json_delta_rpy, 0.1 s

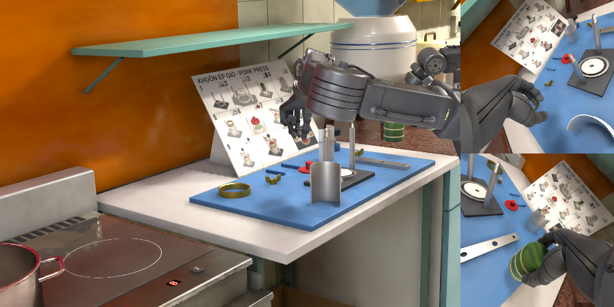R 467 -277 134, 2 1 -100, 91 41 2, 55, tips 13 7 105, 20 75 106, 5 75 105, -8 35 49, -18 34 45. L 475 205 187, 0 0 -100, -92 40 0, 19, tips 13 -24 104, 20 -55 105, 5 -55 105, -8 -34 56, -18 -33 50. Base. Camera -406 1464 533, 64 -73 -24, -76 -65 -5

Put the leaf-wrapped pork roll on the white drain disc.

{"right": {"position": {"x": 1.6, "y": 15.9, "z": 14.6}, "rotation": {"roll": 0.0, "pitch": 0.0, "yaw": -0.3}, "grip": 0.50}}
